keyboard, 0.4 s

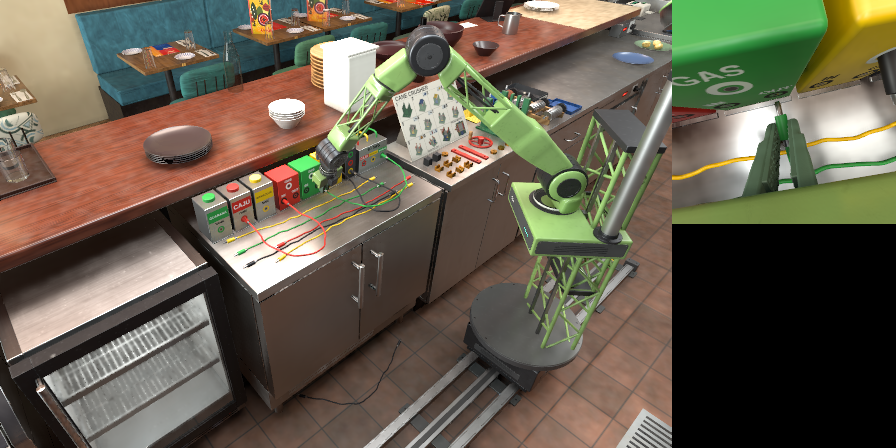R -58 1009 1513, -15 91 39, 75 -15 64, 12. Base. Camera 1913, -1 61 79, 100 1 0

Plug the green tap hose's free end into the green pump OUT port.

> a8 w10 x12
